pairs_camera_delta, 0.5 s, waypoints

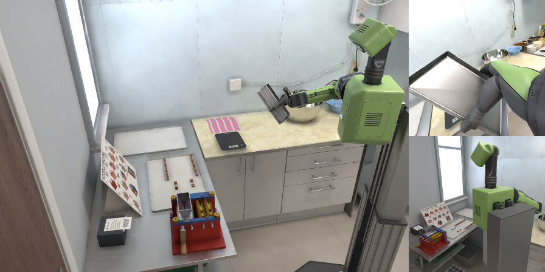R 396 -168 1841, -62 36 69, 53 -45 72, 96, tips 16 -25 117, 21 114 119, 4 112 122, -12 112 119. Base. Camera 1973, -3 -87 -49

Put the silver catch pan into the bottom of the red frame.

position x=+0 y=+0 z=-1 rotation rx=+0.2 ry=+0.0 rz=+0.1 thumb thumb_x=-4 thumb_y=+9 thumb_z=+3 index index_x=+0 index_y=-21 index_z=+6 middle middle_x=+1 middle_y=-13 middle_z=+2 ring ring_x=+1 ring_y=-11 ring_z=+3 | base forward=+0 left=+0 turn_left=+18.0
